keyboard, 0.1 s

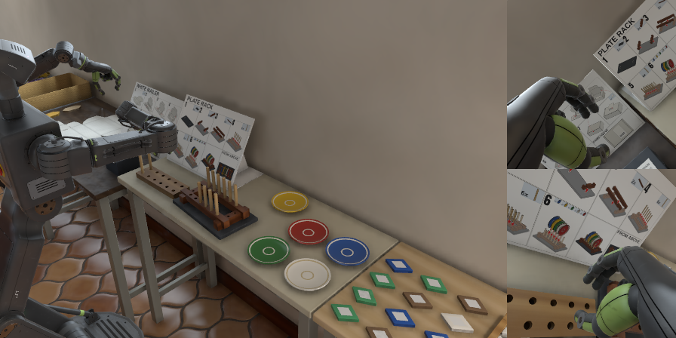R -385 841 1646, 2 100 0, 92 -1 40, 36, tips 15 21 124, 24 73 126, 6 72 125, -10 41 66, -21 39 60. L -610 652 1845, 16 98 8, -86 18 -48, 44, tips 15 -17 124, 24 -76 126, 6 -76 125, -10 -40 66, -22 -39 59. Base. Camera 998, -2 49 87, 100 3 0

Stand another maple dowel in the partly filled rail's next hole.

R> a14 f3 w17 e1
